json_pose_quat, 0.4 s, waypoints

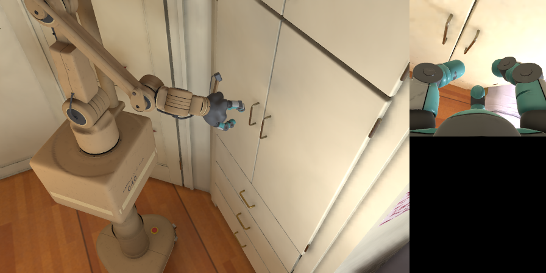R 514 118 1436, 61 59 -53, 69 -72 0, 41, tips 0 -30 119, 27 16 120, -27 16 120. Camera 680 -637 2171, -22 63 -74, 95 32 -1
{"arm": {"position": [0.514, 0.118, 1.436], "rotation": [0.180, -0.813, -0.325, -0.449], "gripper": 0.041, "thumb": [0.000, -0.030, 0.119], "index": [0.027, 0.016, 0.120], "middle": [-0.027, 0.016, 0.120]}}

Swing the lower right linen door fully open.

{"arm": {"position": [0.546, 0.154, 1.380], "rotation": [0.174, -0.811, -0.297, -0.473], "gripper": 0.034, "thumb": [0.000, -0.029, 0.120], "index": [0.026, 0.014, 0.119], "middle": [-0.026, 0.014, 0.119]}}
